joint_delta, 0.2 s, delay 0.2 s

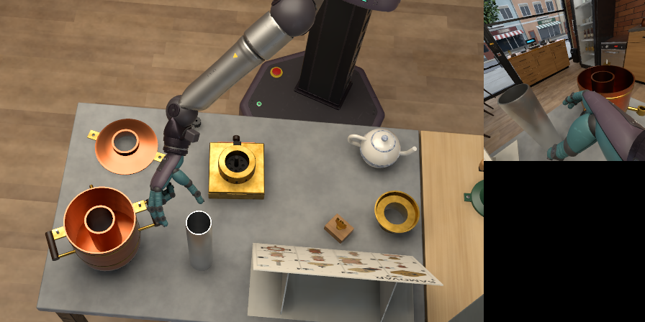R joints 1 84 -35 54 -52 -43 130, 818 -83 970, 39 67 -64, 86 -50 0, 88, tips 15 -5 124, 24 98 125, 6 98 125, -10 40 66, -22 39 60. Torso joints 853. Base. Camera 1344 281 2571, -40 -16 -90, -44 90 3

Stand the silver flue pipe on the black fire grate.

R475524512451502554517499t500500500i500500500m500500500r500500499l500500500 B500500500
